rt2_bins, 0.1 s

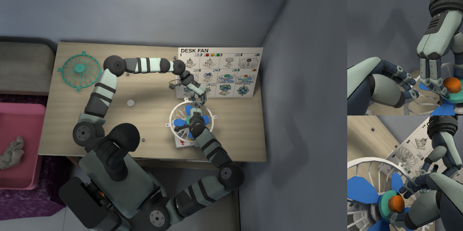R 480 4 185, 2 2 -100, 78 63 3, 38, tips 13 14 104, 20 65 105, 6 65 105, -8 34 56. L 547 31 211, -29 -49 -82, -43 84 -34, 6, tips 13 -27 104, 20 -46 106, 5 -45 106, -8 -34 55. Base. Camera -7 -260 1580, 29 23 -93, 71 -70 5

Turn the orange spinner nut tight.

0 128 129 128 128 128 128 134 128 128 128 128 128 128 128 128 128 128 128 128 128 126 126 128 128 128 255 128 127 128 128 128 128 128 128 128 128 128 128 128 128 128
